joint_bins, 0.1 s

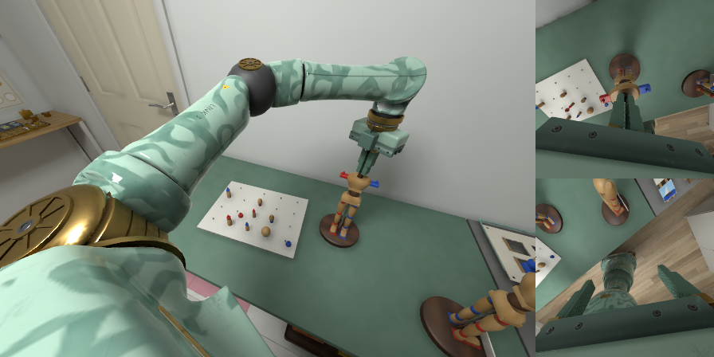R joints 129 42 -90 115 -102 123 -147, 380 -162 402, 0 0 -100, 0 -100 0, 110. L joints 113 26 -104 68 140 -108 66, 590 191 279, -1 0 -100, -15 -99 0, 5. Torso joints 320. Base. Head 48 40. Camera 131 63 586, 51 57 -64, 74 -67 0

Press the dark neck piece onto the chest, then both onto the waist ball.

128 128 128 128 128 128 128 255 128 128 128 127 128 128 128 0 128 128 128 128 128 128
